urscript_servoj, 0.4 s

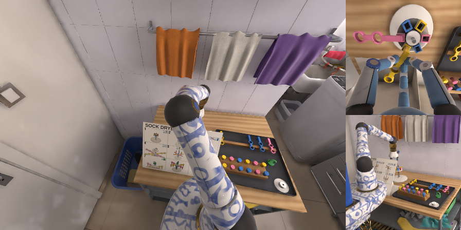R joints -49 48 -55 96 49 61 96, 544 119 157, 2 6 -100, -47 -88 -6, 6, tips 0 -18 147, 6 4 146, -5 4 146. Torso joints 594. Base. Camera 18 164 797, 66 11 -74, 17 -99 0
servoj([-0.8587, 0.8344, -0.9564, 1.6752, 0.8468, 1.0607, 1.6760])
rq_move(245)
set_thumb([0.000, -0.018, 0.147])
set_index([0.006, 0.004, 0.146])
set_middle([-0.005, 0.004, 0.146])
set_torso([0.594])
set_base([0.000, 0.000, 0.0000])

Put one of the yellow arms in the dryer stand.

servoj([-0.8544, 0.8413, -0.9492, 1.6774, 0.8535, 1.0521, 1.6714])
rq_move(255)
set_thumb([0.001, -0.001, 0.139])
set_index([-0.008, -0.007, 0.136])
set_middle([0.011, -0.006, 0.134])
